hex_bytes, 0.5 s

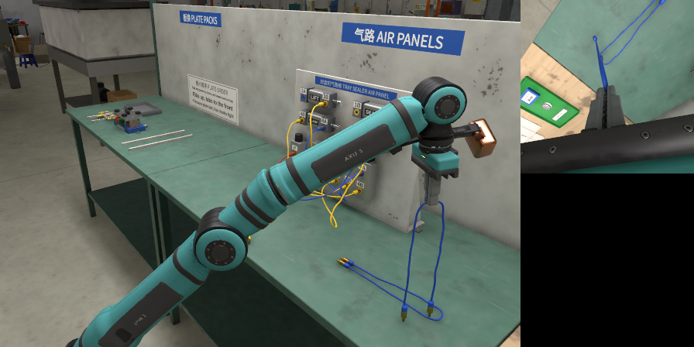R 382 420 800, 12 99 2, -13 0 99, 3. Base. Camera 1597, 0 41 91, 100 0 0

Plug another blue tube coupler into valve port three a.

800800800800800800FFF800800800
